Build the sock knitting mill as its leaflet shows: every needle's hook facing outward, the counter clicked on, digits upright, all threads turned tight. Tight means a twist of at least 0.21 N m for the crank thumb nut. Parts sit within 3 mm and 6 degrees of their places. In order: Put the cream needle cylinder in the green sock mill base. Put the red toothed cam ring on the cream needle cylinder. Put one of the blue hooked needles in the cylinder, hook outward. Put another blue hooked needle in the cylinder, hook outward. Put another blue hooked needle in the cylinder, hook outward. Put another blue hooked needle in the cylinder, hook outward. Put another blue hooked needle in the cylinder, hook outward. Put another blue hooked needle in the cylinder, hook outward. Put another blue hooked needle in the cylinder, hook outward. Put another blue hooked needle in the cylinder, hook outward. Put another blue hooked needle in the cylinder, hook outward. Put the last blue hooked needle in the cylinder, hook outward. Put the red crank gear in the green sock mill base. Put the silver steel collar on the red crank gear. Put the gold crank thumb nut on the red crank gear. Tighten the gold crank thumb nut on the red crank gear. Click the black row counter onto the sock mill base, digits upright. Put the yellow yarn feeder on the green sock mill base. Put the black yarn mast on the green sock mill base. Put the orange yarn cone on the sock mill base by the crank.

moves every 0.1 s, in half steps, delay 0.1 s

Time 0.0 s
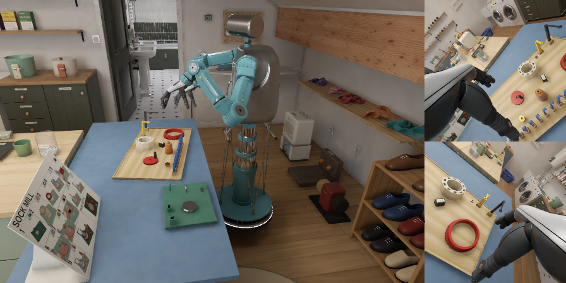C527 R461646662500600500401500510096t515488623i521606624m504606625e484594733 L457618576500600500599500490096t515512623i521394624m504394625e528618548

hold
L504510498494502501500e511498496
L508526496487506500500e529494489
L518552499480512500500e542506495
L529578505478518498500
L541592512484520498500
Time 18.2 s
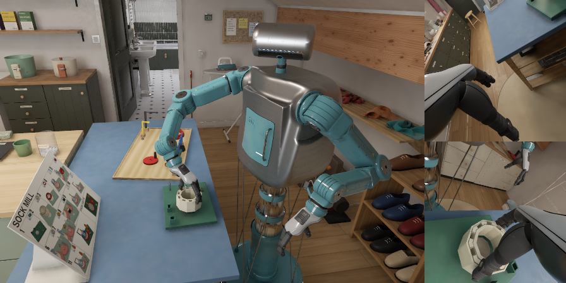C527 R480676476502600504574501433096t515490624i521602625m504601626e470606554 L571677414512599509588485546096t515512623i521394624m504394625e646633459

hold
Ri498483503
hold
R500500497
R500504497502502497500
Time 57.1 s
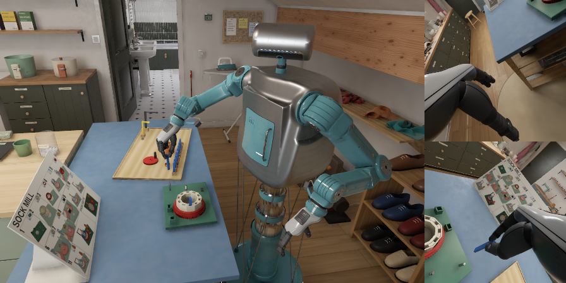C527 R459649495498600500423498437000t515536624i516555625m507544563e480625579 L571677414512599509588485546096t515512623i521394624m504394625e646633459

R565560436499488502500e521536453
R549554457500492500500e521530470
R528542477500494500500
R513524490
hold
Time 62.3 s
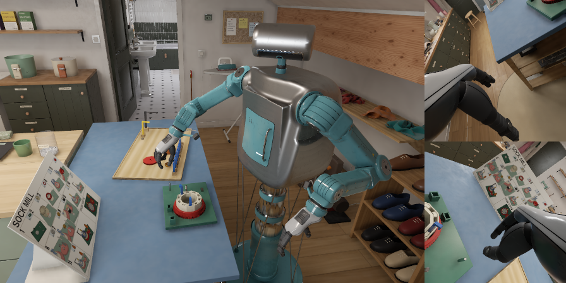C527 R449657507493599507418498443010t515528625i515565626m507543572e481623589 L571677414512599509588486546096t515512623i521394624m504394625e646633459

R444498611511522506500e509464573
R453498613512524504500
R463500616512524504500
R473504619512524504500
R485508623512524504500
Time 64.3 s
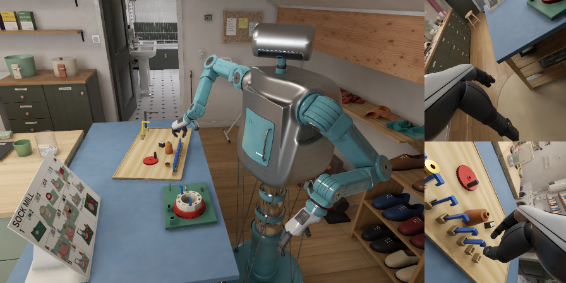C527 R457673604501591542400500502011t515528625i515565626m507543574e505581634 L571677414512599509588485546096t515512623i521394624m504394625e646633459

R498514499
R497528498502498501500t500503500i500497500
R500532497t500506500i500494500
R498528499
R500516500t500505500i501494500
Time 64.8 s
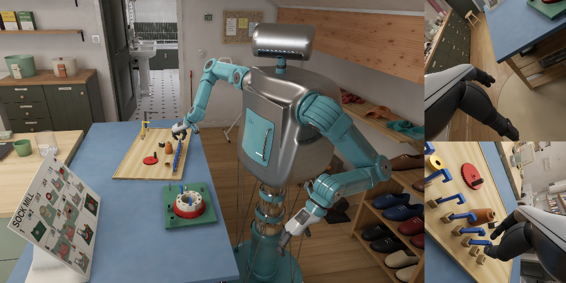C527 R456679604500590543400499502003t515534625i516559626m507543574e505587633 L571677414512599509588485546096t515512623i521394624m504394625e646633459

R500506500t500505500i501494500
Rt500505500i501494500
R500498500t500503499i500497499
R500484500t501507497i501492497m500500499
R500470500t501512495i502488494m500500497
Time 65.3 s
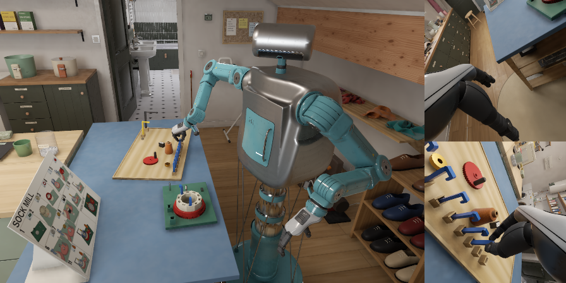C527 R457678604500590543400499501000t515535625i516557626m507544574e505586633 L571677414512599509588485546096t515512623i521394624m504394625e646633459

R500462500t501514495i502487495
R500466500i502487495m500500497
R500480500m500500497
R500494500t502513496m500500497
Rm500500497
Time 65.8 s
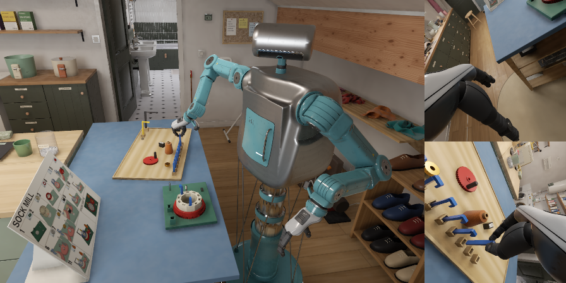C527 R457671604500591543400499501000t515536624i516556625m507544569e505580634 L571677414512599509588485546096t515512623i521394624m504394625e646633459

hold
R500496500m500500497
R498478499
R495454496500498500500m500500497
R486428489500496500500
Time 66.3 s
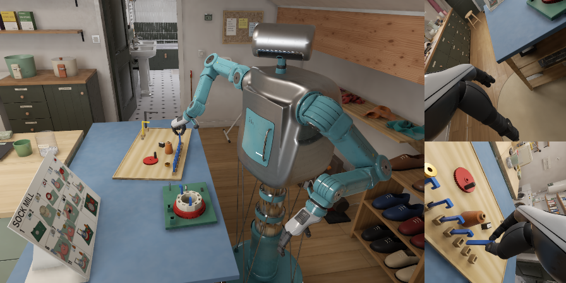C527 R456665603499590543400499500000t515536624i516556625m507544565e506576634 L571677414512599509588485546096t515512623i521394624m504394625e646633459

R475408480501492498500e518452504
R461400469501486498500m500501498e518464504
R448402459500482500500
R439414448500476500500
R433424440500472500500
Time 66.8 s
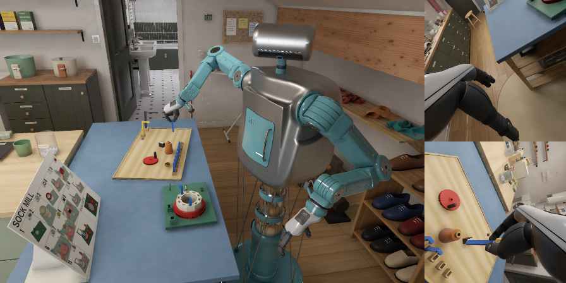C527 R443640592493590542401500484000t515536624i516556625m507545563e508570634 L571677414512599509588485546096t515512623i521394624m504394625e646633459

R427436431500468500500
R428444423499462502500
R428454416500458503500
R432462411500456503500e439596448
R437472405502452501500e440576440
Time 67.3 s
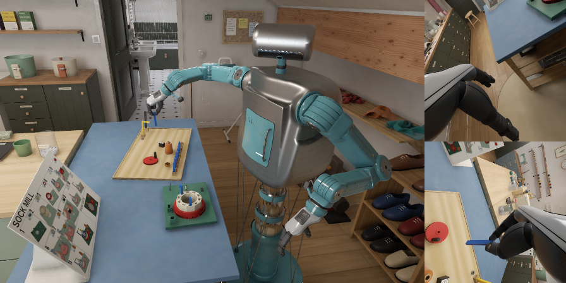C527 R425627573480591537411499454000t515536624i516556625m507545563e496593627 L571677414512599509588485546096t515512623i521394624m504394625e646633459

R441480400500448503500
R448488394500444503500
R459494390500442503500
R472502387500438503500
R483510385499436504500
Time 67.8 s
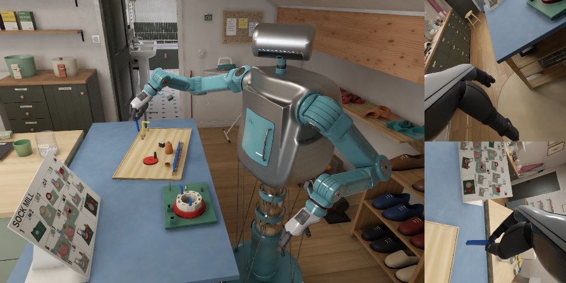C527 R412624544463590522446499416000t515536624i516556625m507545563e481604608 L571677414512599509588485546096t515512623i521394624m504394625e646633459

R497518386498434503500
R511522389499434502500
R527528391499436502500
R538532396499438502500
R551536403497440500500
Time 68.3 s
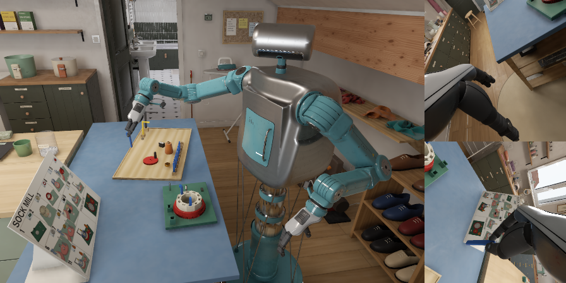C527 R416631513456590496503497400000t515536624i516556625m507545563e475610592 L571677414512599509588485546096t515512623i521394624m504394625e646633459

R560538407497442500500
R568540413499444502500
R574540418499446502500
R582540424497450500500
R585542430498454499500
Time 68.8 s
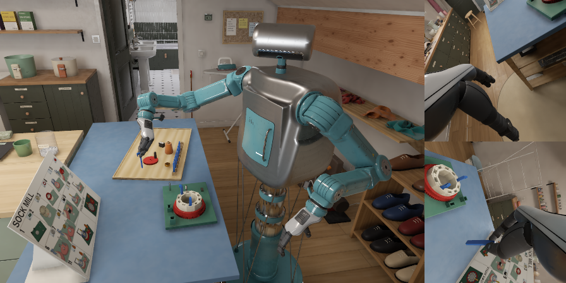C527 R435641489463589473551496414000t515536624i516556625m507545563e474616578 L571677414512599509588485546096t515512623i521394624m504394625e646633459

R589542435498458499500
R592544440498460499500
R596546445497460500500
R596546448499462502500
R593546456500468500500
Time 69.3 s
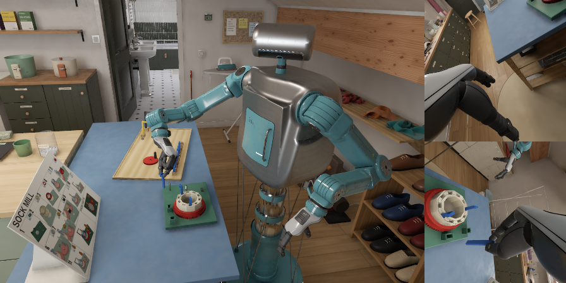C527 R460653472475588461579495439000t515536624i516556625m507545563e478624567 L571677414512599509588485546096t515512623i521394624m504394625e646633459

R585546462500474500500t503513496
R562542475498482499500
R538534487498488499500
R516520495
hold
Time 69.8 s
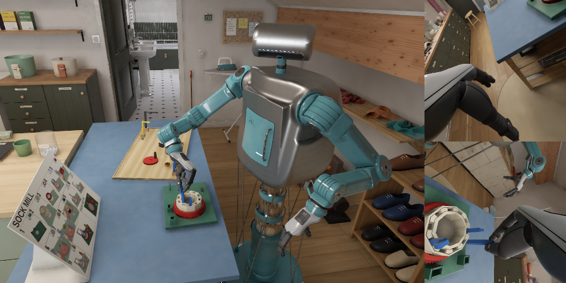C527 R475663466482588457588495452000t516536624i516556625m507545563e482629562 L571677414512599509588485546096t515512623i521394624m504394625e646633459

hold
hold
R500500500502494501500
R500502500502486504500
R500506500501484506500
R500510500
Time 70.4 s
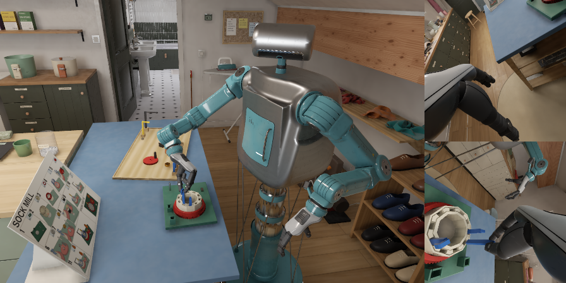C527 R475663466483588456591497458000t516536624i516556625m507545563e481628561 L571677414512599509588485546096t515512623i521394624m504394625e646633459

R500510500
R502512501
R500512500
R499512502
R499512502
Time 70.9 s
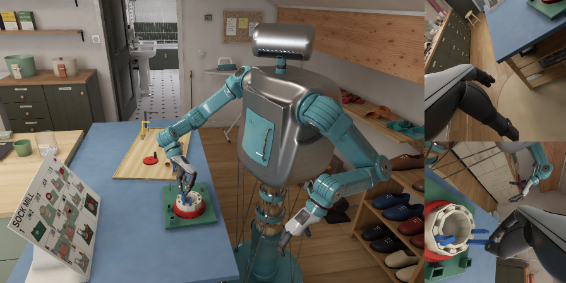C527 R475666466483588456592497460000t516536624i516556625m507545563e482629561 L571677414512599509588485546096t515512623i521394624m504394625e646633459

R500512500
R500512500
R500512500
R500512500
R500512500
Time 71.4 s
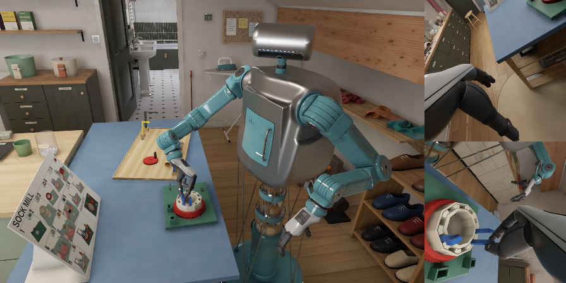C527 R475670466483588456592497460000t516536624i516556625m507545563e483630560 L571677414512599509588485546096t515512623i521394624m504394625e646633459

R500512500
R500510500
R500510500
R500508500
hold
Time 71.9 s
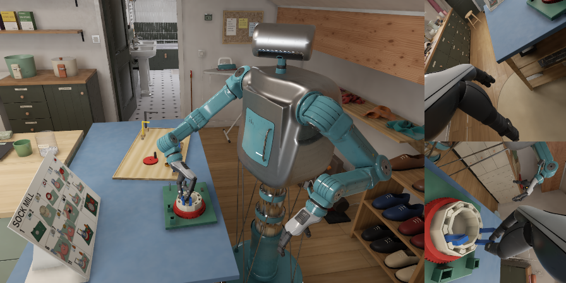C527 R475672466483588456592497460000t516536624i516556625m507545563e484631560 L571677414512599509588485546096t515512623i521394624m504394625e646633459

hold
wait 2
Rt501509497i502492497
R500500500t500502499i500498499
Rt500499500i500501500
Rt500498500i499501500
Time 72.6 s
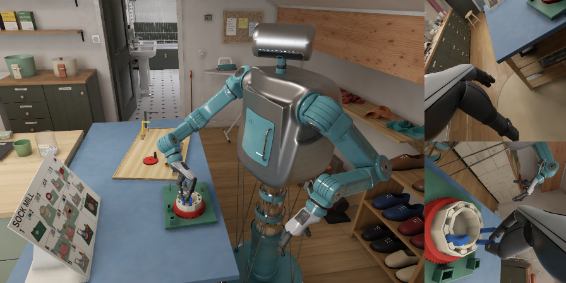C527 R475672466483588456592497460001t515535624i516557625m507545562e484631560 L571677414512599509588485546096t515512623i521394624m504394625e646633459

Ri500502500
R501496498t501498500i500503500
R501480498t501497500i500504500
R500460500e485482503
R499450512501498498500t500496500i499505500m500499505
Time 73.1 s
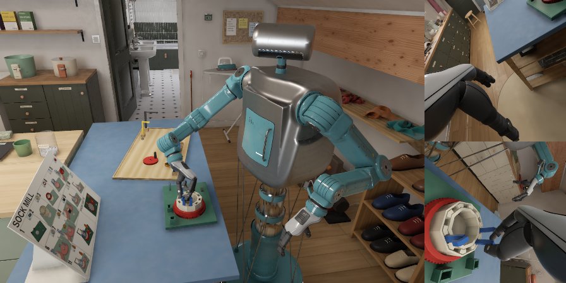C527 R475670466483588456592497460006t516532624i516560625m507545562e482629561 L571677414512599509588485546096t515512623i521394624m504394625e646633459

R495450529504498498500t499497500m500499504
R490456558507494498500m499499508
R484464589508492496500m499500505
R482474608510490497500m500500504
R483484616511490496500m500500502
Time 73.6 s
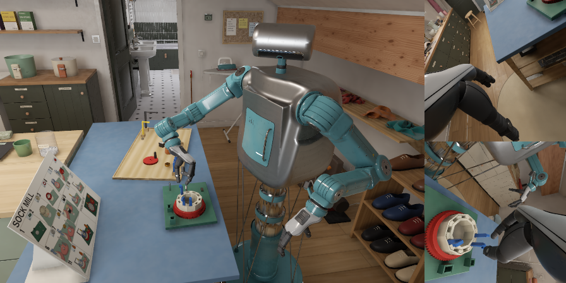C527 R473658484487591460594498465010t515529624i515565625m506543571e478624574 L571677414512599509588486546096t515512623i521394624m504394625e646633459

R482490618511488496500m500500502
R480494619512488497500m500500502
R482496620514488495500m500500502
R482498620514490495500m500500502
R483502619512490497500
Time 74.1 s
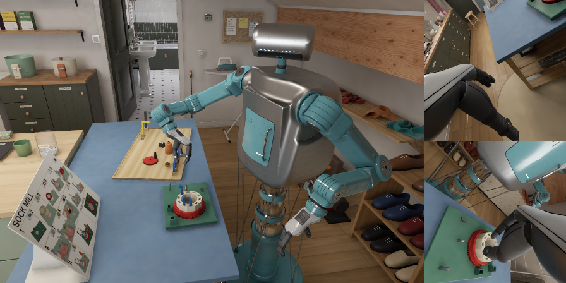C527 R468656516493595469597499474010t515529624i515565625m506543573e480618595 L571677414512599509588486546096t515512623i521394624m504394625e646633459

R482504618512488497500e515464568
R480506619512488497500
R480508619512490497500
R483510619512490497500
R485512617514488498500
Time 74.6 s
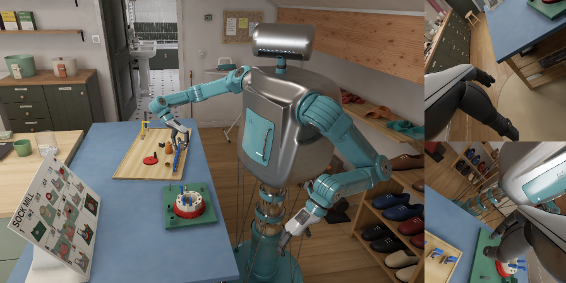C527 R463657549498598479599499483010t515529624i515565625m506543574e486609611 L571677414512599509588486546096t515512623i521394624m504394625e646633459

R483516616513488500500
R482518618513490500500
R483520616513490500500
R483526613513490500500
R483532606513490500500
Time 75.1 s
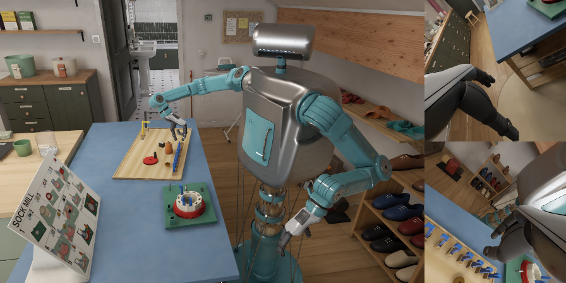C527 R459662577499599488600500492010t515529624i515565625m506543574e491602620 L571677414512599509588486546096t515512623i521394624m504394625e646633459

R487538594512492501500
R492538565509494502500
R494534536
R497522513503498500500
hold
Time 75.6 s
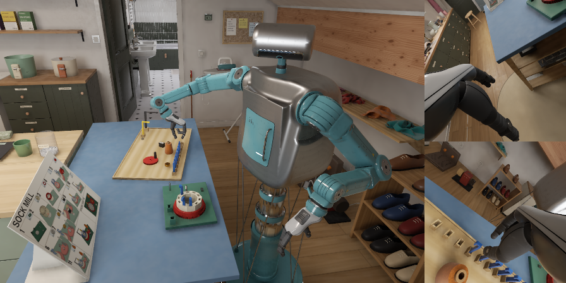C527 R457671596500600495600500498010t515529624i515565625m506543574e492603621 L571677414512599509588485546096t515512623i521394624m504394625e646633459

hold
hold
hold
R500516497499500502500
R501530496500500503500t500503500i500497500
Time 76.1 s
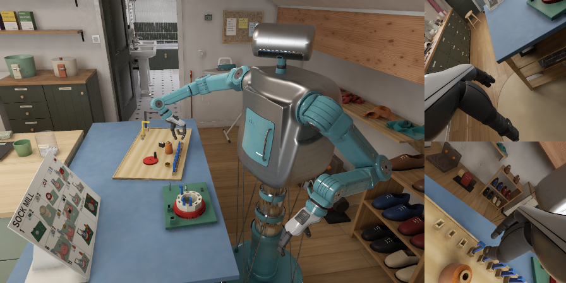C527 R457674595500600495600500498010t515529624i515565625m506543574e492603621 L571677414512599509588485546096t515512623i521394624m504394625e646633459

R501536498t500505500i500495500
R498532499
R500520500t500504500i501495500
Rt500504500i501495500
R500500500t500504500i501495500
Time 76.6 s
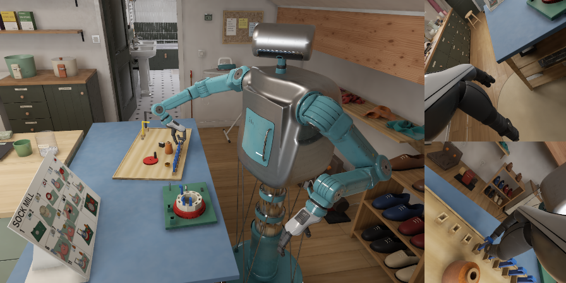C527 R457679595499600495600501498001t515534624i516558626m506543574e492607619 L571677414512599509588485546096t515512623i521394624m504394625e646633459

R500496500t500504500i501494500
R498484499t500504498i500495498
R500470500t501509497i501491496m500500497
R500464500t501513495i502488494
R500466500m500500497
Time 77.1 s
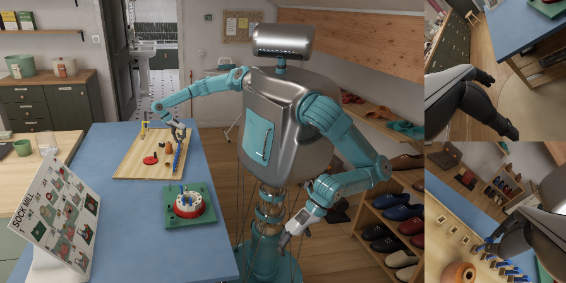C527 R457674595499600496600501498000t515536624i516556625m506543572e493604621 L571677414512599509588485546096t515512623i521394624m504394625e646633459

R500478500t501513496i502488496m500500497
R500492500m500500497
Rm500500497
hold
R500496500m500500497
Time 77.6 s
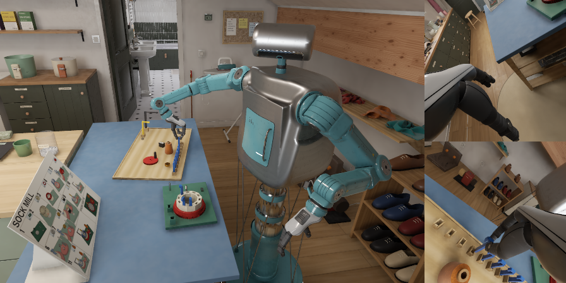C527 R457671595499600495600501498000t515536624i516556625m507544568e493603621 L571677414512599509588485546096t515512623i521394624m504394625e646633459

R503478500
R507456498
R519430489500502500500m500500497
R536412480500504500500
R554410466500506500500
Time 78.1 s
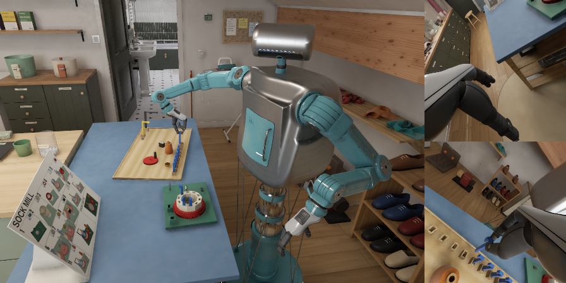C527 R461657593498600496600502497000t515536624i516556625m507544564e495595626 L571677414512599509588485546096t515512623i521394624m504394625e646633459

R570418453500508497500m500501499
R578432439500510497500
R582448427500510497500
R582462417500512497500
R579472409500512497500
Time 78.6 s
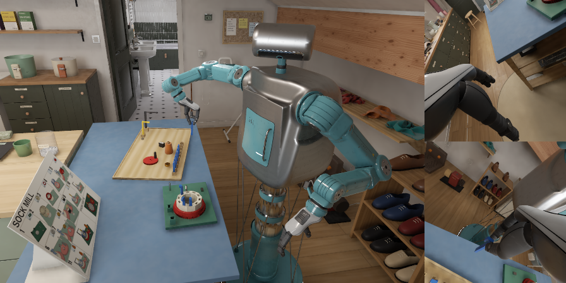C527 R481640576498600497599502488000t515536624i516556625m507545563e500586631 L571677414512599509588485546096t515512623i521394624m504394625e646633459

R570484400501514496500e472534478
R561492393501514496500
R550500387500514497500
R541508382500514497500
R528516380500514497500
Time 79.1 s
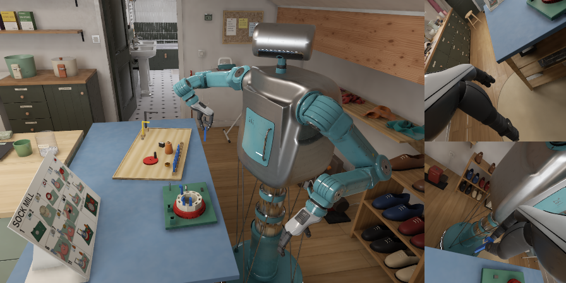C527 R496639548499600499597500476000t515536624i516556625m507545563e488601618 L571677414512599509588485546096t515512623i521394624m504394625e646633459

R518520380500514497500
R505524380500514497500
R495530379498514499500e464544393
R484534381498514499500
R474538383500512500500
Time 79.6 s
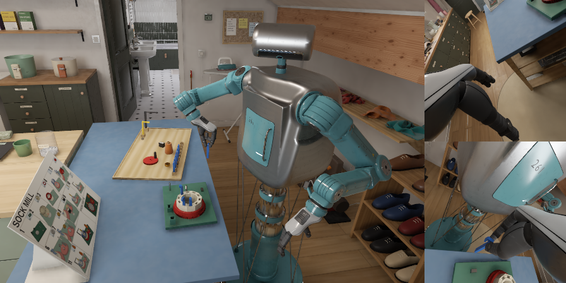C527 R496647513502600500593498463000t515536624i516556625m507545563e477616589 L571677414512599509588485546096t515512623i521394624m504394625e646633459

R466540387500512500500
R460544392500512500500
R455548402500510500500
R454550416499508502500
R464546442499506502500
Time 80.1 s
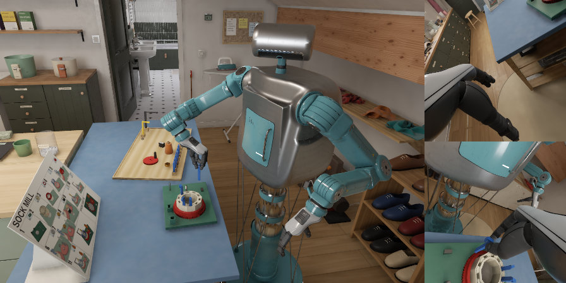C527 R487657490503600502590498456000t515536624i516556625m507545563e476620565 L571677414512599509588485546096t515512623i521394624m504394625e646633459

R477540467
R488524486
hold
hold
Rt503512496
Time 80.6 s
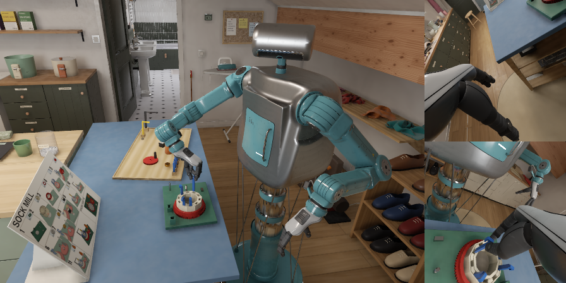C527 R484662485502600501589498455000t515536624i516556625m507545563e477621560 L571677414512599509588485546096t515512623i521394624m504394625e646633459

hold
R500504500498502499500
R503508500
R503512500
R500512500
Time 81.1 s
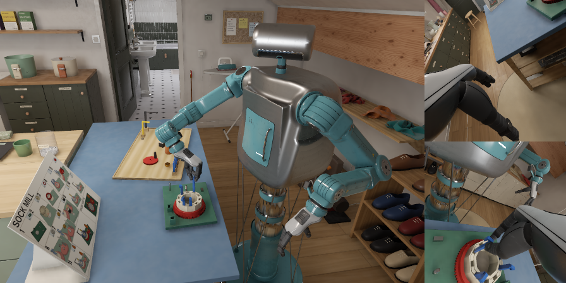C527 R484664485503600500589498454000t516536624i516556625m507545563e477622561 L571677414512599509588485546096t515512623i521394624m504394625e646633459

R500512500
R500510500
R500510500
R500512500
R500512500
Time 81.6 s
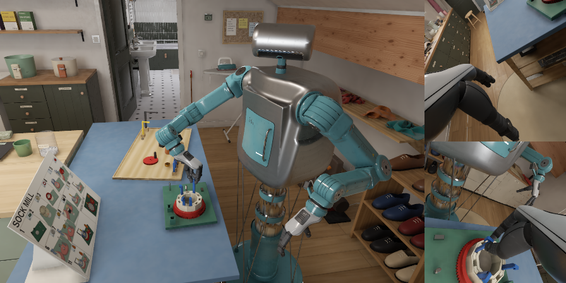C527 R484667485503600501589498454000t516536624i516556625m507545563e478623561 L571677414512599509588485546096t515512623i521394624m504394625e646633459

R500512500
R500512500
R500512500
R500512500
R500512500t500512496
